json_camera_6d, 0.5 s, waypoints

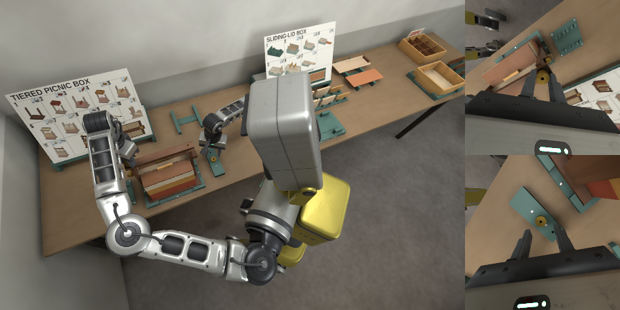R -87 -10 1006, -7 52 85, -99 -15 1, 45. L -350 23 747, -6 49 87, -94 -33 12, 25. Base. Camera 958, 6 -49 -87
{"right": {"position": [-0.087, -0.010, 1.006], "rotation": [-0.131, 0.842, -0.523, -0.989, -0.147, 0.011], "gripper": 0.045}, "left": {"position": [-0.350, 0.023, 0.747], "rotation": [-0.349, 0.808, -0.475, -0.935, -0.334, 0.119], "gripper": 0.025}, "base": [0.000, 0.000, 0.000]}

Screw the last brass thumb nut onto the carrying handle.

{"right": {"position": [-0.088, 0.000, 1.011], "rotation": [-0.107, 0.864, -0.492, -0.992, -0.124, -0.003], "gripper": 0.045}, "left": {"position": [-0.350, 0.023, 0.746], "rotation": [-0.349, 0.808, -0.475, -0.935, -0.334, 0.118], "gripper": 0.016}, "base": [0.000, 0.000, 0.000]}
